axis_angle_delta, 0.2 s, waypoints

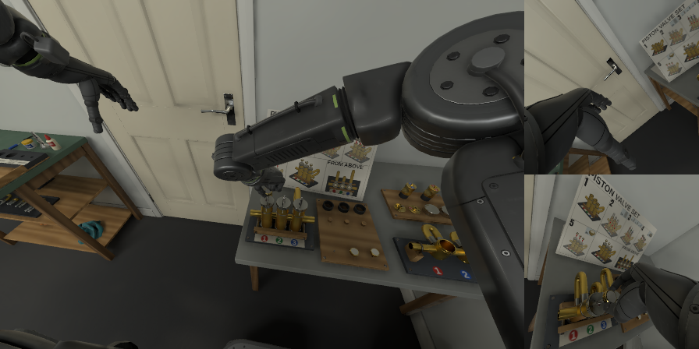R 471 56 177, 0 0 -100, 77 -64 0, 6, tips 9 29 103, 13 58 105, 6 37 53, -8 36 47, -18 35 43. L 445 369 386, 0 0 -100, -100 0 0, 81, tips 13 10 103, 18 -89 104, 3 -90 105, -11 -90 102, -24 -88 86. Base. Camera 135 16 559, 72 11 -68, 15 -99 0

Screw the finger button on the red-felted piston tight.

right position: 0.1 -0.1 0.0; rotation: -0.02 0.04 -1.00 11.1; gripper: 0.0; thumb: 1.2 3.8 -2.6; index: 1.1 -4.9 -3.5; middle: 0.0 0.0 0.0; ring: 0.0 -0.1 0.1; little: 0.0 0.0 0.0
left position: 0.1 0.0 0.0; rotation: 0.80 -0.61 0.00 0.1
base: 0.0 0.0 0.0
